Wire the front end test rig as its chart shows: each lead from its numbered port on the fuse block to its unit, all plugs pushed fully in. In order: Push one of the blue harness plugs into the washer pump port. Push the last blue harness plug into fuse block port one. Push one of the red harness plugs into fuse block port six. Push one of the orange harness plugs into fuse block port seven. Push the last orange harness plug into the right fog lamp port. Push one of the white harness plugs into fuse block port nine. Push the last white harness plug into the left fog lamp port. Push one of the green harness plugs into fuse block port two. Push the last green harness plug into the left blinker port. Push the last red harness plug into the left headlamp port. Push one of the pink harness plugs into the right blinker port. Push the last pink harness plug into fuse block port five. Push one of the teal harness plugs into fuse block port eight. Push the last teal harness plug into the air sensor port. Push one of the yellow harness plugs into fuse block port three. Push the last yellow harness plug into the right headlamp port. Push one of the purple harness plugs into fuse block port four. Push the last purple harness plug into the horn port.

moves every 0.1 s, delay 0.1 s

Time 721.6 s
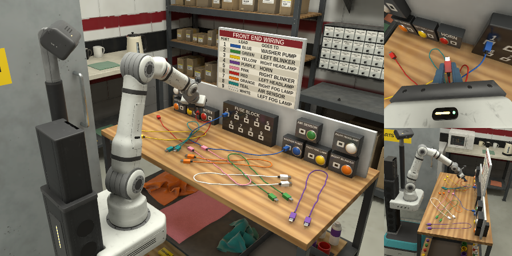C524 R509658645524575562593501463017e453574538

R533501470500519500500
R534505473500518500500
R536512481500517499500
R537520491500514499500
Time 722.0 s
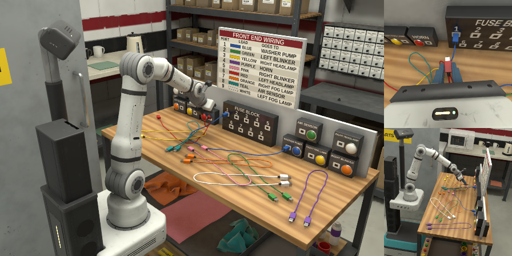C524 R524659634539575553580501440017e453574534

R533525502500510500500
R529527509500506500500
R523526512500503500500
R519524514
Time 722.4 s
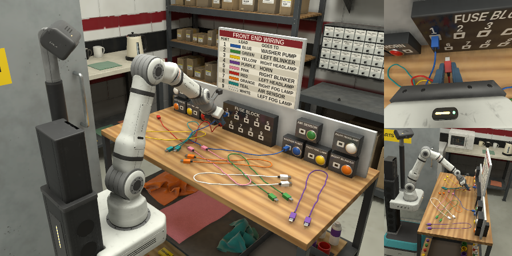C524 R537670635546575548572500430017e461577543

R514519512
R510514509
R505507505
hold
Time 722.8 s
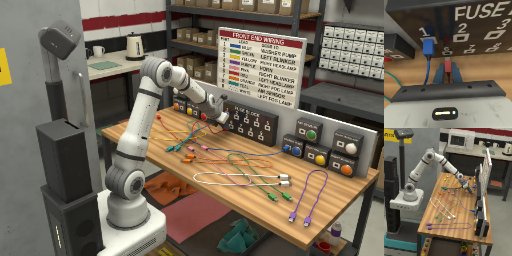C524 R542677640546575548571501430017e468582551

hold
hold
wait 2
R502498501
R504498503
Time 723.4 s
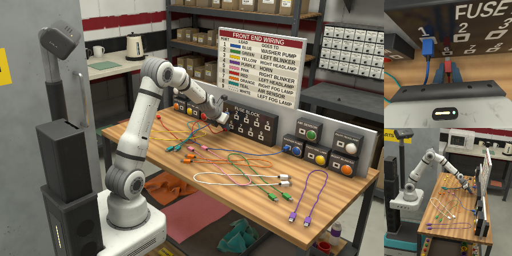C524 R542677640546575548571501430017e468583551

R504498504
R504497504500501499500
R504498503
R504499504
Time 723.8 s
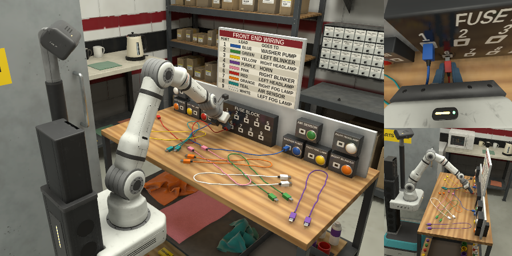C524 R544677642547575547571500430017e469583552

R504500504
R505499505
R506499505
R506499506
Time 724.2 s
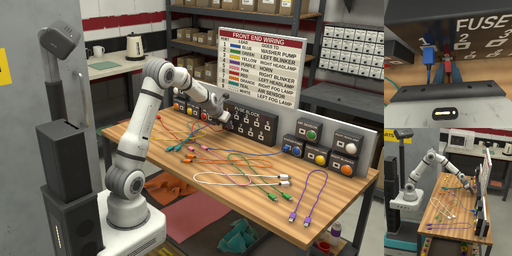C524 R545677643547575547571500429017e470584554

R506499506
R508499508
R509499509
R501501501500500500500
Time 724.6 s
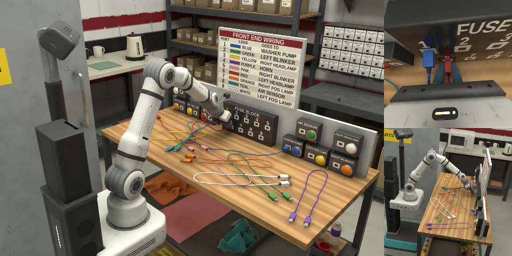C524 R546676644546576546571500429017e470585555

R499500499501500499500
hold
hold
hold
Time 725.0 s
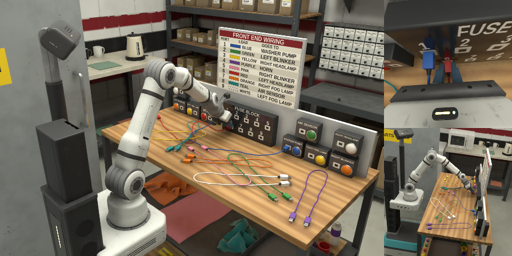C524 R547677644547575547571500429017e470585554

hold
hold
R499499499501499500500
hold
hold
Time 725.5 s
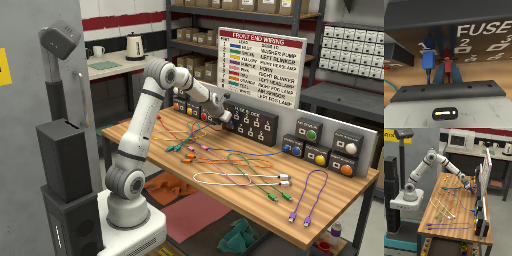C524 R547677644547574548571500430017e470585554

hold
hold
R501499501
R503499503
R504499504
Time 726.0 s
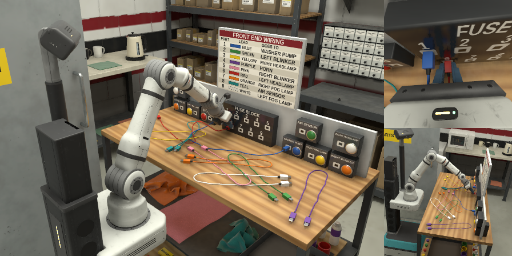C524 R547677644547575547571500430017e470585554

hold
R504499504
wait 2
R501501501500500500500
hold
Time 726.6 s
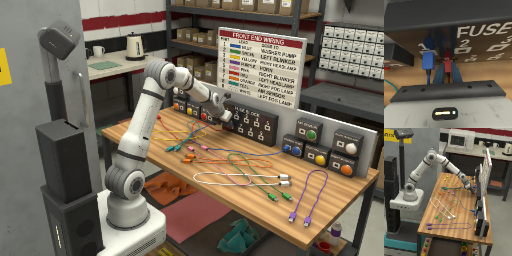C524 R547677644546575547571500430017e471585555

hold
hold
R500500500
hold
hold
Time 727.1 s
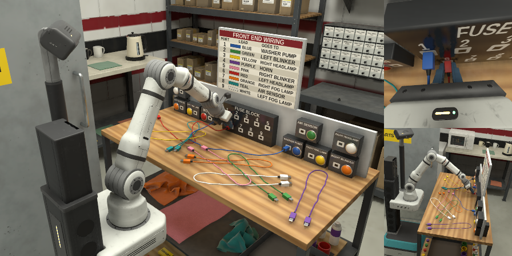C524 R547677644546575547571500429017e471585554

hold
R500500500500500500512
hold
hold
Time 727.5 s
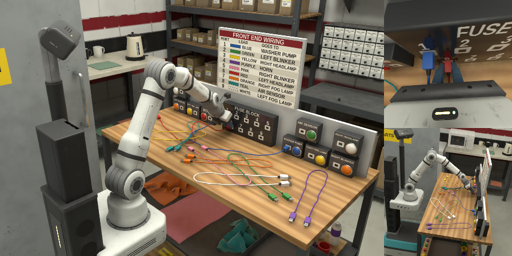C524 R547677644546575547571500429024e471585554

hold
R499499499
R496493496501500499500
R490485491
R481477481501499499500
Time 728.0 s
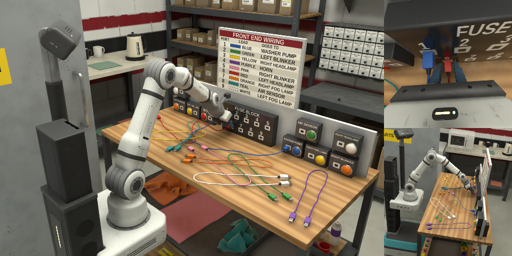C524 R546676643546575547571500429029e470584553

R474474474500497500500
R474476473500494500500
R478483477499492501500
R485489482499493501500
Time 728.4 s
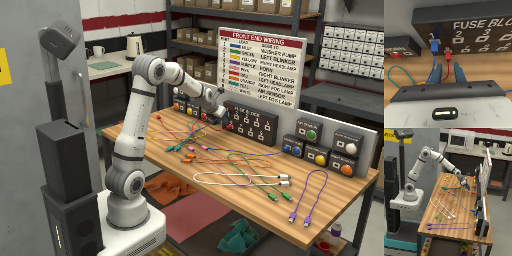C524 R537666634545574550574500433029e461577542

R488491487499494501500
R491494489499493501500
R493497489499491500500
R494499490499490500500
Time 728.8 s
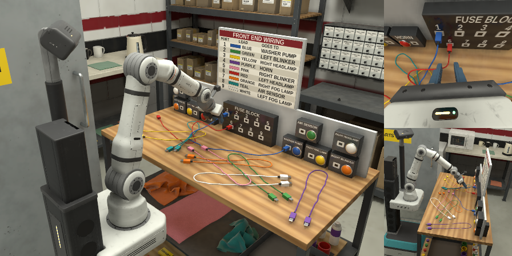C524 R531662627539575553580500441029e456574534

R494499491499490501500
R494499489499488501500
R492500486499484500500
R491501485499481500500
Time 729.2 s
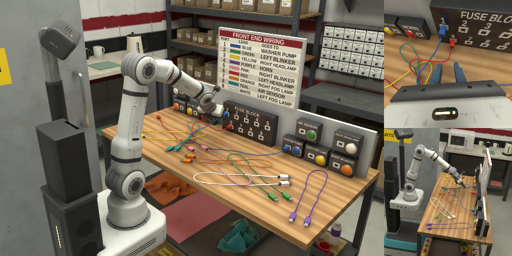C524 R529662623530576557589500454029e455573530

R491500485499481501500
R491500484499481501500
R491500484499481500500
R491500484499481500500
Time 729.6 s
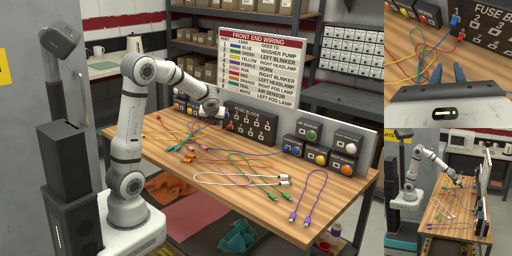C524 R525662616513577562598501479029e455573527

R491501484498482500500
R492501483498482500500
R492501483498481500500
R492501482498481500500
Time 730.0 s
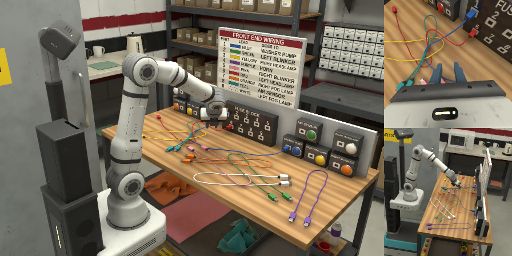C524 R521662609496579562600500506029e457573526

R491501482498482500500
R491501483499482500500
R491501482499481499500
R492501482499481499500
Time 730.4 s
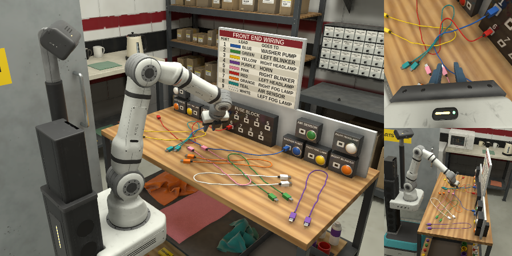C524 R518662602480580557594500533029e459573526

R492500482498482499500
R492501482498482500500
R491501482498481499500
R492501482499481499500
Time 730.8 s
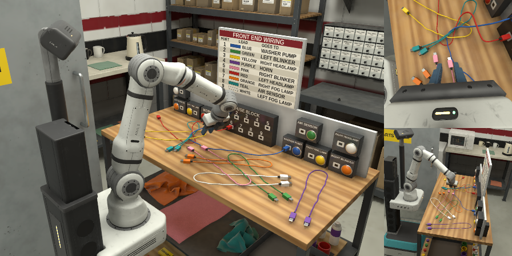C524 R514663594466581548582500557029e461574526

R492501481499481499519
R493501481499482499500
R492501482499482499500
R491503482499481499500
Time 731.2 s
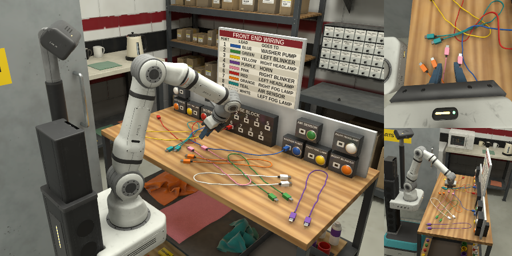C524 R511663586456582536563500578030e463574526

R491507482499482499500
R490515485499484499500
R489521489499487499500
R490522495499492500500
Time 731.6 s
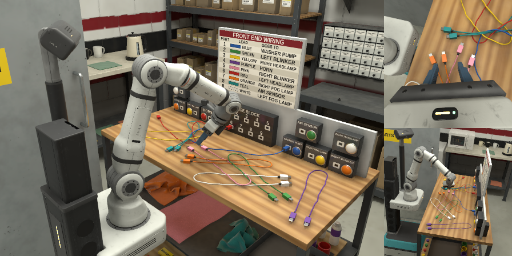C524 R507667579450584523541500591048e464575527

R493517499
R497509500
R499503500
R500500500
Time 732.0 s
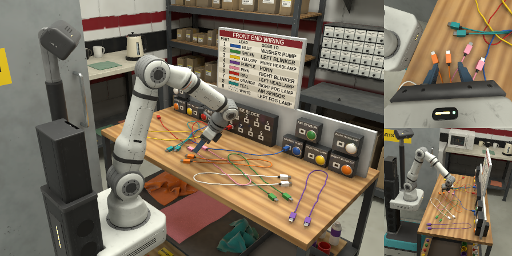C524 R504674577448584518534500594048e466575529

hold
hold
hold
R495506503500500499478
R490512505500501499500
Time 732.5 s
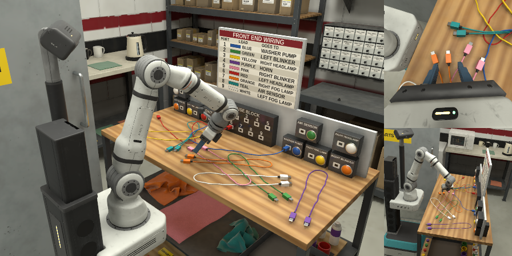C524 R504674577449584519535500594048e466575529

R486517506
R487518506
R490515504
R493511503
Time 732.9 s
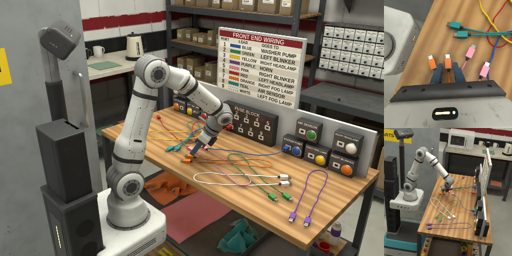C524 R499680580449584519535500594026e466576530

R496506501501501500500
hold
hold
R501500500500500500474
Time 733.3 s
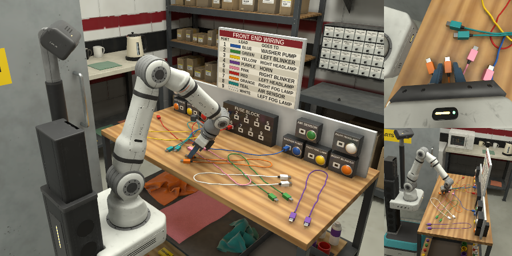C524 R497683580449584520536500593026e466576531

hold
R500500500
hold
hold
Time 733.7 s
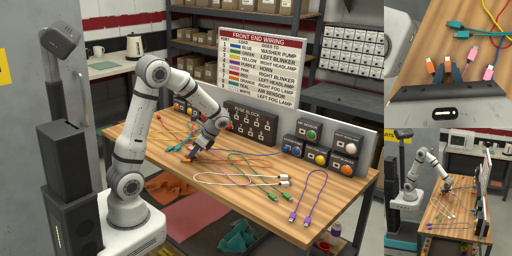C524 R497683580449584520536500593017e466576531

hold
R501488499
R503474499
R506460499500502500500
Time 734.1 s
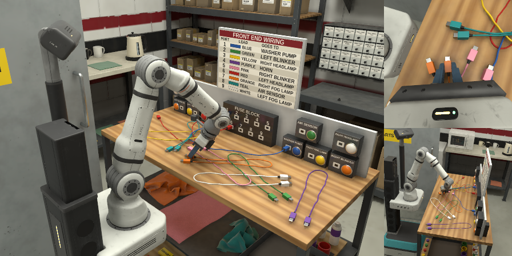C524 R498682580449584520536500593017e465575530

R510452501500504500500
R513454506500510500500
R516464511500515501500
R516479514500518501500
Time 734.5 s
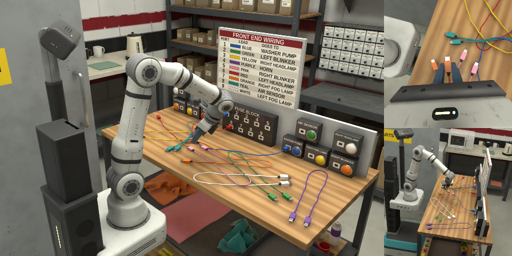C524 R501664581452584524543499590017e459573525

R516492515500519501500
R514498516501520500500
R515500516501520500500
R515500515500520500500
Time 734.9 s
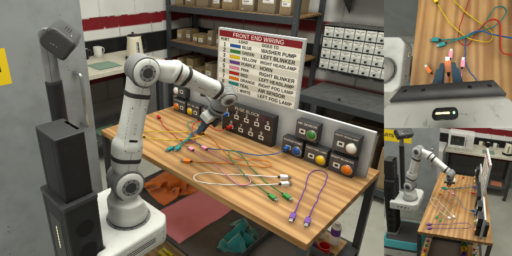C524 R508658588459584536566500575017e458573524

R515500515500520500500
R515499516501520500500
R515499515501519500500
R515500514500519500500
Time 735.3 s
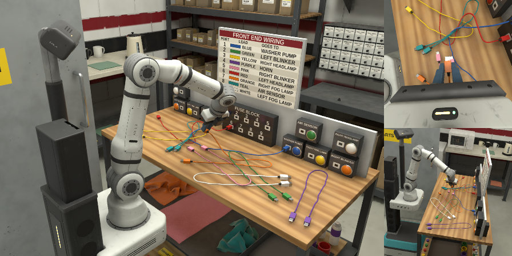C524 R514658594471583547585500553017e458573524

R515500515500520499500
R515500514500520499500
R515499514500519500500
R516500514501519500500
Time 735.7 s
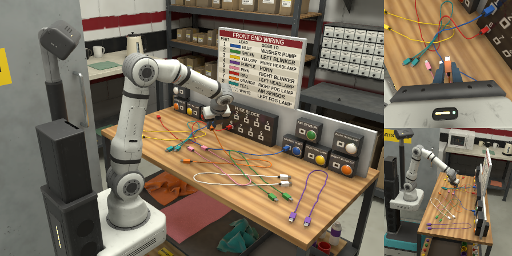C524 R521658601486584553596499526017e457573525

R516500514501520500500
R515500513500520500500
R515499513500520500500
R515499513500519500500
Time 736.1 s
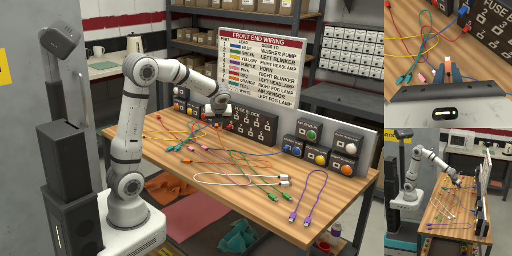C524 R527658607501583555600500498017e457573526

R515499513501519500500
R516500513501520499500
R516500513500520499500
R515500513500520500500
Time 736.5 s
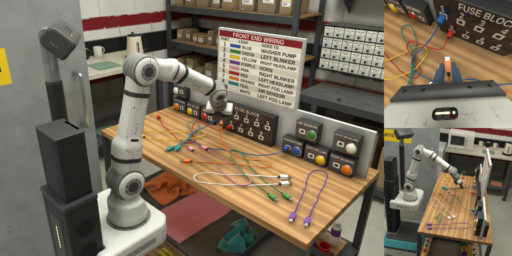C524 R534658612517583553595500469017e457573528

R515501513500519500500
R517505514500519500500
R519512515500518500500
R521521518501515500500
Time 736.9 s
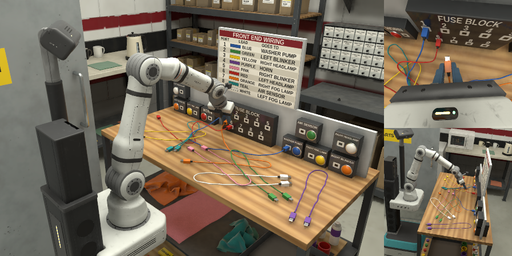C524 R541659618532583546583499444017e460575533

R521528519501511500500
R519530518500507500500
R517529515500504500500
R512524512
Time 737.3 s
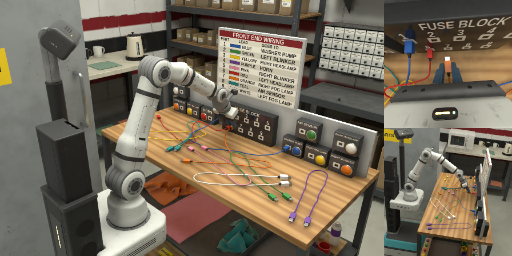C524 R549670626539583540572500431017e468580543

R508518508500501499500
R504509504
hold
hold
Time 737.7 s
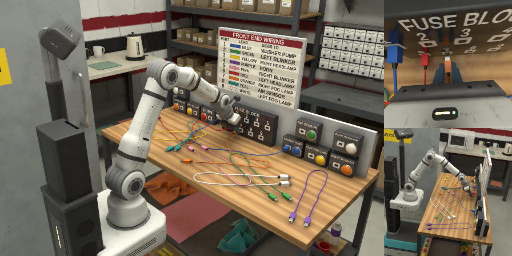C524 R553678630540583539571499429017e473583549

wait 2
R501499501
R503499502
R504499503
R504498503
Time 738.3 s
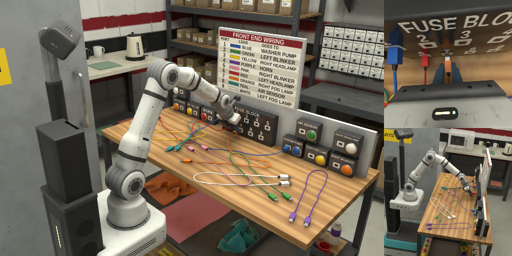C524 R554677630540583539571499429017e474584549

R504498504
R504499504
R505500504
R505500505501500500500
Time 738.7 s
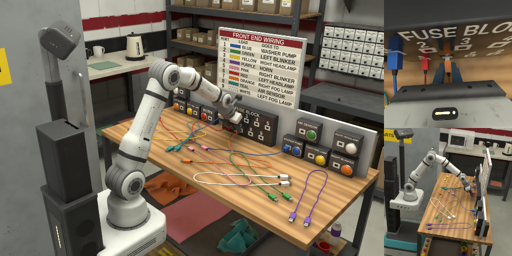C524 R555677632540583539571499429017e475585551

R506500506
R506500505
R507500507
R508500508
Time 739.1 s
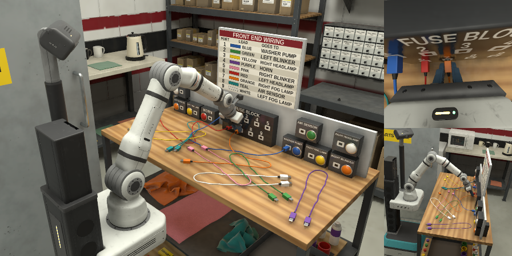C524 R556677633539583539571500429017e476586552

R508500508
R501500501500500499500
hold
hold
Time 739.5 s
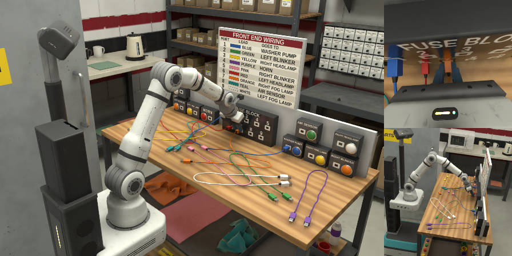C524 R557677633539584539570500429017e476586552

hold
hold
hold
R500499500501500499500
hold
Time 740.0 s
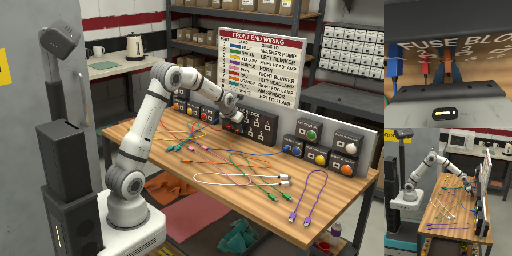C524 R557677633540583539571499429017e476586552

R500499499
hold
hold
R501499500
R502499502
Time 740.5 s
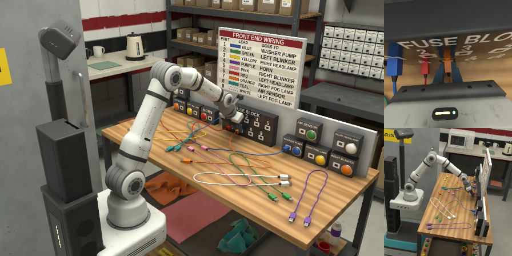C524 R557677633540583540571500429017e476586552

R504499504
R506499505
R501501501500500500500
R501500501501500499500
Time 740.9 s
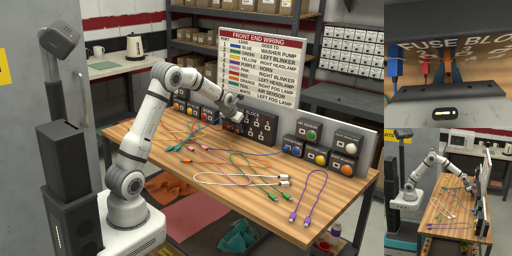C524 R557677633539584538570500429017e477586552

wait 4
R500500500500500500500
hold
hold
hold
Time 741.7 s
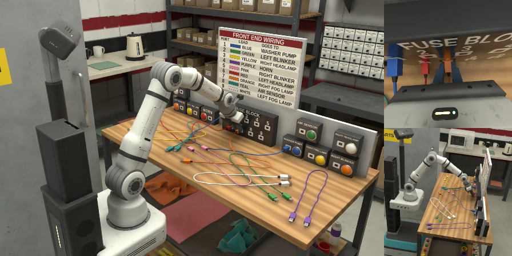C524 R557677633540583539570500429017e476586552

hold
R500500500500500500512
hold
hold
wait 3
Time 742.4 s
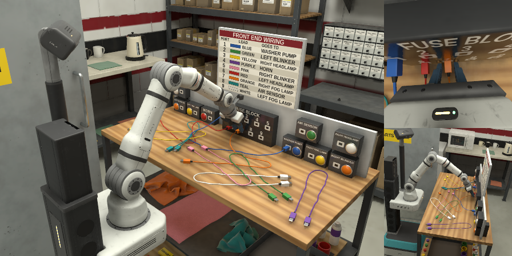C524 R557677633540583539570500429029e476586552

R499495499
R496484496501499499500
R491471491501498499500
R486460486501496500500
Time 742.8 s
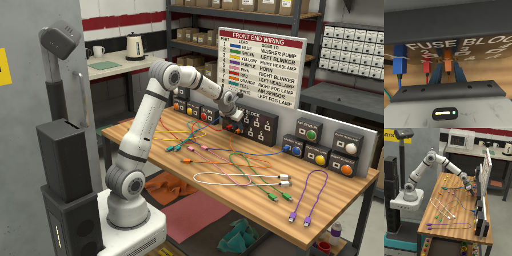C524 R556673632540582540571500430029e475585550

R483458483500493500500
R481465480500487499500
R481476481501482499500
R484489483501481500500
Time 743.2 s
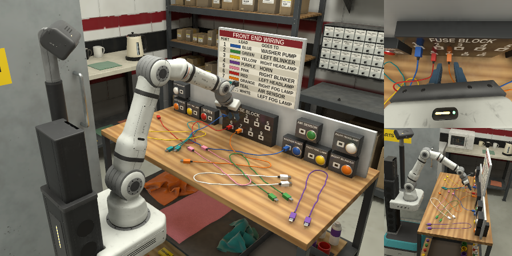C524 R549657625535582546580499440029e466578540

R487497486501481500500
R487500487501480499500
R486500486501480499500
R486499485501480499500
